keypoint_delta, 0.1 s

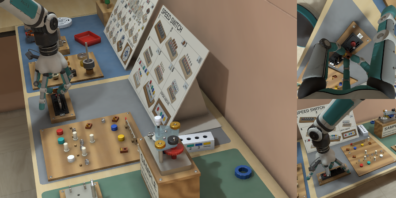R -363 790 1446, 0 100 0, 100 0 4, 19, tips 0 -18 133, 107 -34 135, 11 15 133, -10 13 132, -101 -33 138. Camera 1642, -3 50 87, 100 6 0

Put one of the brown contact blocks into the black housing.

R500501500515501499485500498t500501499i501499500m498497498r500500500l499500500
